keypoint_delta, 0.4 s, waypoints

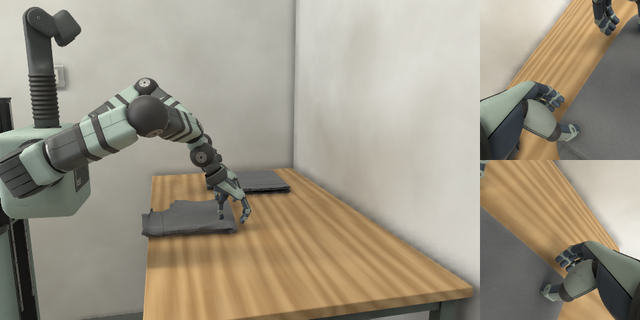R -28 385 1067, -11 99 0, 99 11 0, 45, tips 13 10 104, 18 68 105, 3 68 105, -11 69 102. L -51 385 1253, -8 99 -14, -99 -6 14, 45, tips 13 -10 105, 17 -68 105, 3 -68 105, -11 -68 102. Base. Camera 419, 0 20 98, 100 1 0

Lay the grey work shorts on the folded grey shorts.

R500510500496500499505501499t500500500i500500500m500500500r500500500 L501511501t500500500i500500500m500500500r500500500 B500500500
